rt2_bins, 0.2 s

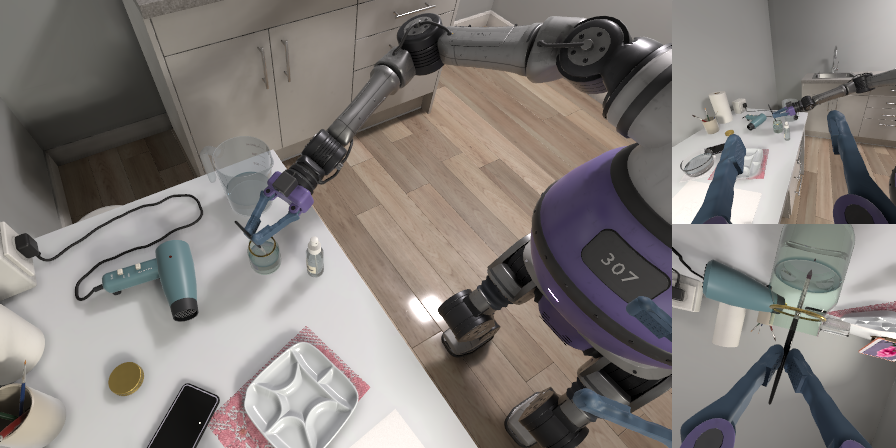R 620 -393 860, 90 35 -28, -36 93 0, 4. L 401 73 1090, 30 -95 -7, -93 -31 19, 100. Camera 713 40 1484, -31 -49 -81, -86 50 2

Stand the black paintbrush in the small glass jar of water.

0 127 128 120 128 128 128 242 128 128 128 128 128 128 0
